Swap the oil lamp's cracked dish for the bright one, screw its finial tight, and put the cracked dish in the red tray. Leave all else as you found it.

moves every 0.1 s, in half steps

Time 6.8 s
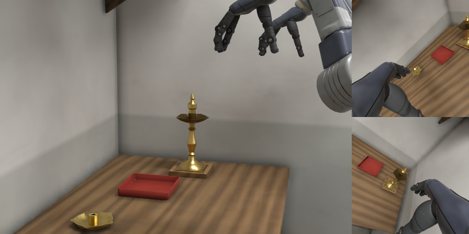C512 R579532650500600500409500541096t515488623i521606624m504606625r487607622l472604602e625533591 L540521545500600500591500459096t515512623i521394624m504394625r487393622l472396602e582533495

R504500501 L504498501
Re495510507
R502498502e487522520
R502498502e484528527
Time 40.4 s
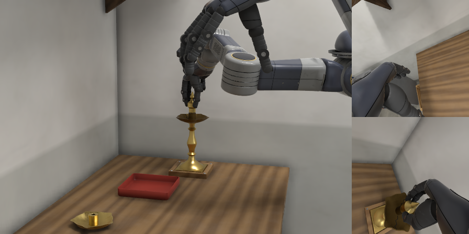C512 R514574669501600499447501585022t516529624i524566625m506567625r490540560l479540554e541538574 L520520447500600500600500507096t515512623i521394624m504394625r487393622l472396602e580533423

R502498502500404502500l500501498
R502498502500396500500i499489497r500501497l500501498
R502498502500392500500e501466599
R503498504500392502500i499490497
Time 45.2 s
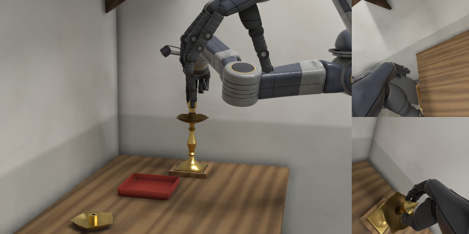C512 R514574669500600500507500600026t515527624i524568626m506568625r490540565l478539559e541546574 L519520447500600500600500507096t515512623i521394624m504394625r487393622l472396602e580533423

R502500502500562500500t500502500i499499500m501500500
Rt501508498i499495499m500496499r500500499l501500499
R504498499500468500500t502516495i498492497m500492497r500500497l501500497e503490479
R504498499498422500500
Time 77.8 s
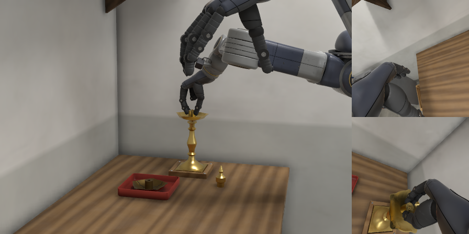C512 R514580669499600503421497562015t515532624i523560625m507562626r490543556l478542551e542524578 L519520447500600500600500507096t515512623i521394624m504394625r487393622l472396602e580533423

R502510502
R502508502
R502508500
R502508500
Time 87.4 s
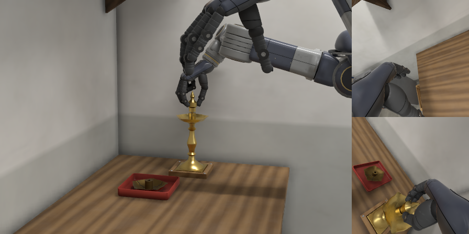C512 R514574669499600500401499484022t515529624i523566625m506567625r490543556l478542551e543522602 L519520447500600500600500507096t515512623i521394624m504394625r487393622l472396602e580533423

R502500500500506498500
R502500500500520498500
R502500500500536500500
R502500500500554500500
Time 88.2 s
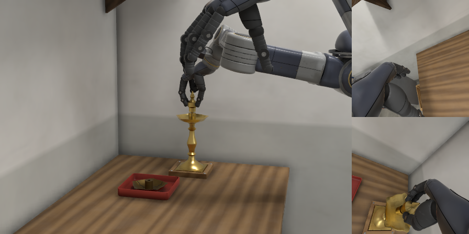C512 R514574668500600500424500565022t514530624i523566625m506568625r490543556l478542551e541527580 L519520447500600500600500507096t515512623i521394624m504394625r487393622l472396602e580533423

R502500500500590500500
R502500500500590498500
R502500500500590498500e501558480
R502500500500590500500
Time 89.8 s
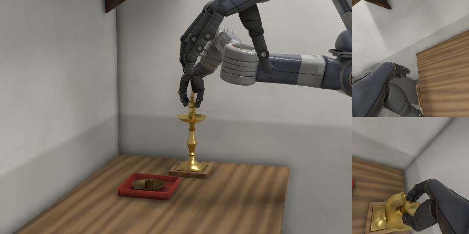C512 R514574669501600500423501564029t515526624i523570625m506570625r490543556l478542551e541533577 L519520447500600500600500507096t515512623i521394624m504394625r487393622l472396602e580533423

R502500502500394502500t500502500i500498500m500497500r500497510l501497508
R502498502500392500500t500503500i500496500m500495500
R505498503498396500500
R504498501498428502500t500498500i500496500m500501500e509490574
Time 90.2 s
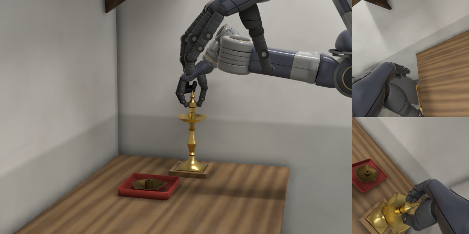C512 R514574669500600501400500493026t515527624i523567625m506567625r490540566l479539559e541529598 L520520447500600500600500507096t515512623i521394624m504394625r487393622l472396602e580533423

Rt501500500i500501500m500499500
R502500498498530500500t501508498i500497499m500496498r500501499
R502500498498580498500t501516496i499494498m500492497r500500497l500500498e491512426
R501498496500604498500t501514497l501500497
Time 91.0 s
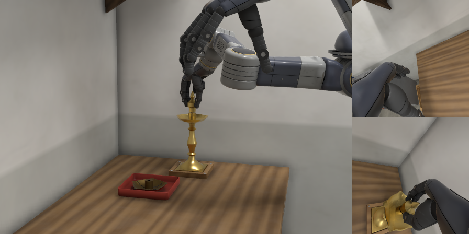C512 R514574669500600499447501585023t514529624i523567625m506567625r490540560l479540555e541535575 L519520447500600500600500507096t515512623i521394624m504394625r487393622l472396602e580533423

R500498500502590500500r500501497l500500498
R500498500500592500500l500500498
R500498498500596500500r500501498l500501498e497536517
R500498500502594500500t503516495i499492497m500491496
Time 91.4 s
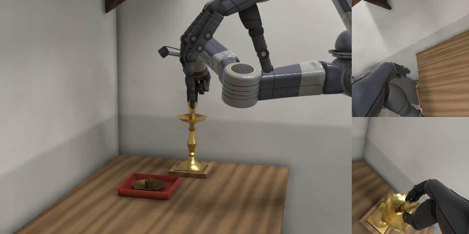C512 R514574669500600500515500599023t514529624i524566625m506566625r490541558l479540552e541545573 L519520447500600500600500507096t515512623i521394624m504394625r487393622l472396602e580533423

R502498500502566498500t501506499i499497500m500496499l500500501
Rt500499500i500501500m500501500r500500501
R502498500498474500500t500498500i500502500m500502500
R502498500498428500500t500497500i500503500m500503500e507482460
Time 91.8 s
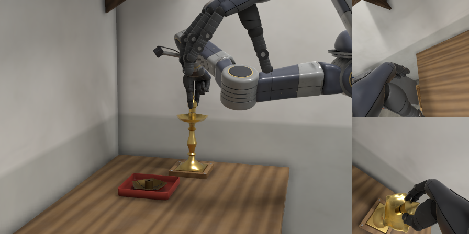C512 R513574669500600499518500598027t514527624i524568625m506569625r490541558l479540553e541547576 L519520447500600500600500507096t515512623i521394624m504394625r487393622l472396602e580533423

R504498499500408500500t500497500i500503500m500503500
R504500499500406500500i500502500
R502500502500408500500t500498500i500500499
R503500504502410500500i500499500r500499501l500500501e495476527
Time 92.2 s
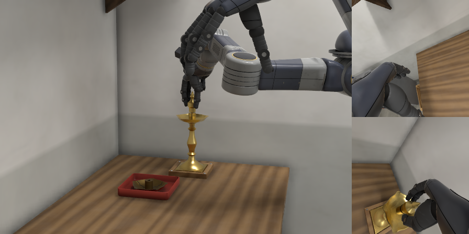C512 R514574668500600499450501586032t514524624i524570625m506571626r490541559l479540553e541538573 L520521447500600500600500508096t515512623i521394624m504394625r487393622l472396602e580533423

R505500503502410500500e490502550
R504500501500402500500i500500501r500500503l500499503
R502500502498394500500t501503500i500498500m500496500r500500507l501499506
R502498502498392500500t501505500i500495500m500494500
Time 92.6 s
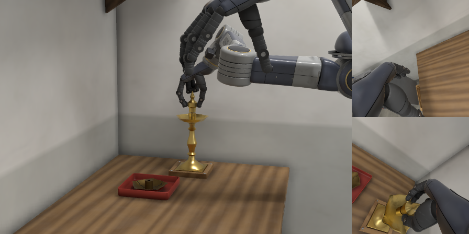C512 R514574669501600500404500528029t515525624i524569625m506569626r491540564l479538558e540535587 L519520447500600500600500507096t515512623i521394624m504394625r487393622l472396602e580533423

R505500503500396500500i500494500
R506500501500432502500t500499500i500495500m500495500
R504500499498474500500t500507498i499498499m500497498r500500499l500501499
Rt501516496i498494498m500493497r500500497l500500498
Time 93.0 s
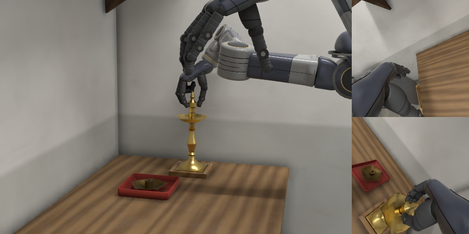C512 R514574669500600501401500488024t516526624i524566625m506565625r490540566l479539559e541533601 L519520448500600500600500507096t515512623i521394624m504394625r487393622l472396602e580533423

Rt502524493i498491497m499491496l501500497
Rt501522493i499490497r500500497l501500497
Rt501522493i499489497m500489496r500500497
R502498500500498500500l500500497
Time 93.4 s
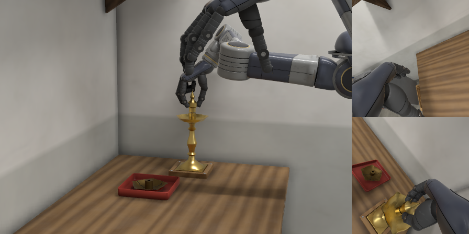C512 R514574669500600500401500488022t515528624i524565625m506565625r491540562l479539556e541533602 L519520447500600500600500507096t515512623i521394624m504394625r487393622l472396602e580533423

R502498498500494500500r500500497
R504498497500512500500e498494488
R502498498498558500500r499500497l500501498
R502500498500596500500e492514406
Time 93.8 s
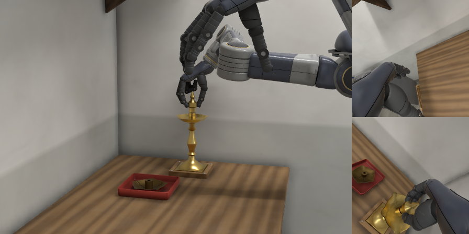C512 R514574669500600499401500516022t514528624i524565625m507565625r490540558l479540553e540533597 L520520448500600500600500507096t515512623i521394624m504394625r487393622l472396602e580533423

R504500497502608500500
R502500498500606500500t503522493r500501499l500501499
R502500498500600500500e509532421 Le500500500
R502498498500596500500
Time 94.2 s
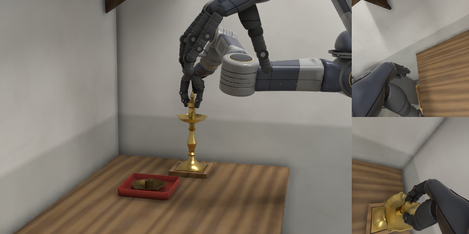C512 R514574669499600500441500581022t513528624i524565625m507566625r490541557l478541552e540539577 L519521447500600500600500507096t515512623i521394624m504394625r487393622l472396602e580533423

R502498498500596498500t505522493r500501499l500501499e508540462
R502500498502596498500
R502498498502596500500
R502498498500598500500t504520494r500501499e495522531
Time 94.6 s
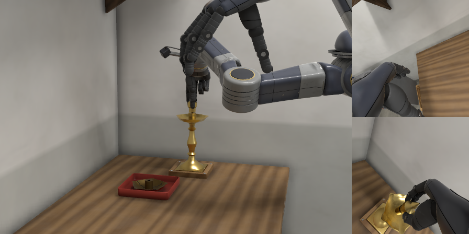C512 R514574669499600500500500600022t514529624i524565625m507566625r490541556l478542551e541548574 L519520447500600500600500507096t515512623i521394624m504394625r487393622l472396602e580533423

R502498500500576498500t502510497i499495498m499494498r500501500
R502498500500540498500t499500500i500500499m500500501r500499500
R502498500500488500500t500498500i500501500m500502500r500499500
R504498497498434500500t500497500i500502500m500503500e506490464
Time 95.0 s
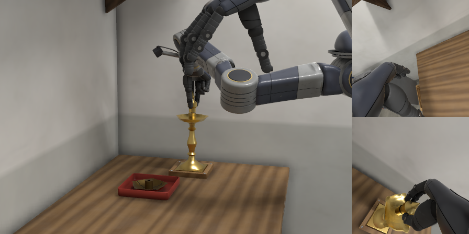C512 R513574669500600500529500596026t514527624i524567625m506568626r490541556l478542551e541549577 L519520448500600500600500507096t515512623i521394624m504394625r487393622l472396602e580533423

R504500497498408500500t500497500i500504500m500504499
R504500499500404500500t500497500
R502500502502404500500
R503500504502404500500r500500501l500500501e494492534 Le500500500
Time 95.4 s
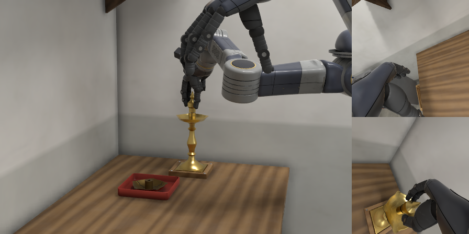C512 R513574668500600500451500587033t514524624i524571625m506572625r490541556l478542551e541543573 L520520447500600500600500507096t515512623i521394624m504394625r487393622l472396602e580533423

R505500503500402500500r500500502e490504561
R505500503500396500500r500498503l500499501
R505498503500392500500t501504500i499497500m500496500r500499509l501497508
R504500501498392500500i499496500m500495500e501470597
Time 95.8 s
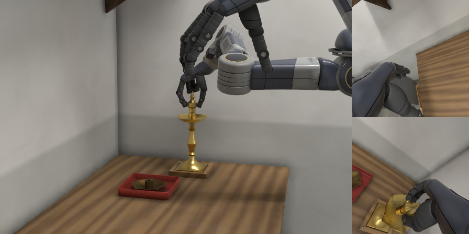C512 R514574669501600501407500536031t514524624i524570625m506571625r490539561l478540554e539540589 L519520447500600500600500507096t515512623i521394624m504394625r487393622l472396602e581533423

R504500501498398500500t501504500i500496500m500495500
R504498501498432502500t500499500i500496500m500495500
R504498501498476500500i500496500m500500499
R502500498498536498500t500505499i499499500m500498499e496498466
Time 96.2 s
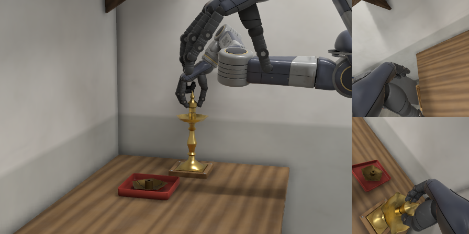C512 R514574669500600500401500487026t515525624i524566625m506566626r490540566l479539560e540537602 L519520448500600500600500507096t515512623i521394624m504394625r487393622l472396602e580533423

R504500497500584500500t501514497i499495499m500494498r500500498l500501498
R503498495500604500500t502521494i499492497m499491497r500500497l501500497
R502498498500608500500t503522494i499490497m499489496l501501497e501534402
R502498500500606500500r500500497l501501497
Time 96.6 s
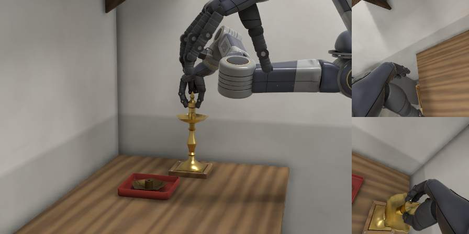C512 R514575669500600499423500563022t514529624i524565625m506566625r490540563l479539557e539542584 L519520447500600500600500507096t515512623i521394624m504394625r487393622l472396602e580533423

R502496500502602500500t504521494i498489497m500487496r500500497e510530431
R502496498502598498500m500487495r500500497l500500498
R502498498502596500500r500500497l500500498
R502498500502598500500
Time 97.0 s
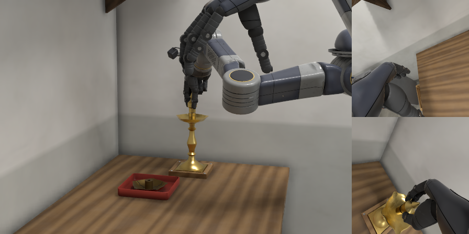C512 R514575669500600500486500599022t515529624i524566625m506566625r491540560l479540554e541549574 L519520447500600500600500507096t515512623i521394624m504394625r487393622l472396602e580533423

R502498500500600498500r500501497l500501498e496514525
R502496500500586498500t501511497i499493498m500493497r500500499l500500499
R502496500502550500500t500501500i500499500m500499500r500500501l500500501
R504496499500500500500t500499500i500501500m500501500
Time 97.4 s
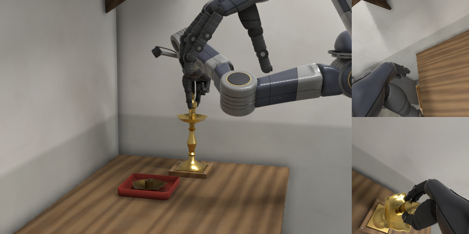C512 R513575669500600500534500594025t515527624i524566626m506567626r491540559l479540553e540551579 L519520448500600500600500507096t515512623i521394624m504394625r487393622l472396602e580533423

R504498497498444500500t500498500i500503500m500503500
R504498497500410500500t500497500i500504500m500504500e506488462
R504498499502404500500
R502500502500404500500i500502500m500502500e498482500
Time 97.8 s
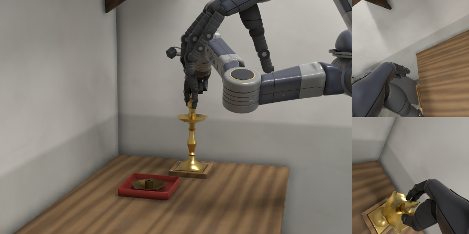C512 R514574668500600500480500598031t515525624i524571626m506571626r491540560l479540554e541549574 L520520447500600500600500507096t515512623i521394624m504394625r487393622l472396602e580533423

R503502504500402500500e494508536
R503500504500398500500t500499500i499500500m500499500r500500501
R505500503500394500500i500499500r500500502l500499502
R504498501498392502500t500504500i500496500m500496500r499500506l500499506
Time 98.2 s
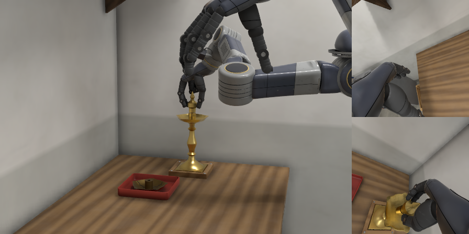C512 R514575669501600500412500548032t515524625i524571626m506571626r491540561l479540555e539546584 L519521447500600500600500507096t515512623i521394624m504394625r487393622l472396602e580533423

R502498502498392502500t500505500i500494500m500494500
R502500502500396500500t500505500i500494500m500494500
R504500501500428500500t500503499i500498499m500498499r500500501
R504500501498470500500t500512496i499496498m500496497r500500499l501500498
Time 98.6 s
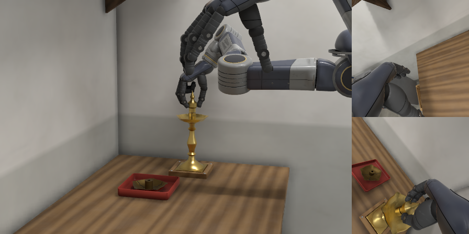C512 R514574669500600501401500487025t516527625i524566625m506566626r490540566l478539560e540542603 L519520448500600500600500507096t515512623i521394624m504394625r487393622l472396602e580533423

R504500499498530500500t501520493i499492497m500492496r500500497e496498474
R502498498498582500500t501523493i498489497m500490496l501500497
R501498496500604500500t501521493r500500497l501500497e494520406
R502498498500608500500r500500497
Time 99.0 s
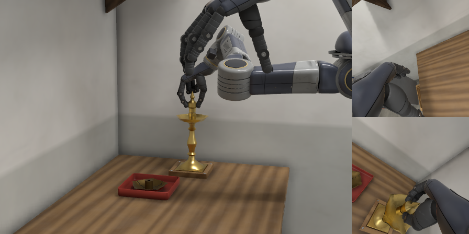C512 R514575669500600500410500544022t515529624i523565625m506566625r490540562l479539556e539544591 L519521447500600500600500507096t515512623i521394624m504394625r487393622l472396602e580533423

R502498500500608500500l500500498
R502498500500606498500i499490497r500500497l500500498e511534433
R502498500502604498500e511522447
R502498500502602500500r500501497l500501498
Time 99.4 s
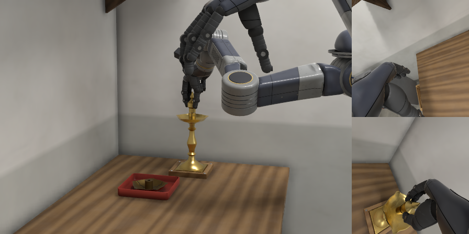C512 R514575669500600499468501595022t515529624i524565625m507567625r490540559l479539554e541551576 L519520447500600500600500507096t515512623i521394624m504394625r487393622l472396602e580533423

R502498500502602500500
R502498500500602498500
R504498499502580498500t503520494m499489496r500501499l500501499
R504496499502540500500
